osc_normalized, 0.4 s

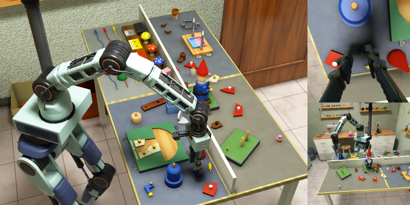R 618 34 103, -1 -1 -100, -68 73 0, 28. Base. Camera 868 -995 1441, -27 67 -69, 93 36 -2

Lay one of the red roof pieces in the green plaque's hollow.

[0.391, -0.146, -0.069, -0.004, -0.001, -0.530, 0.60, 0.000, 0.000, 0.000]
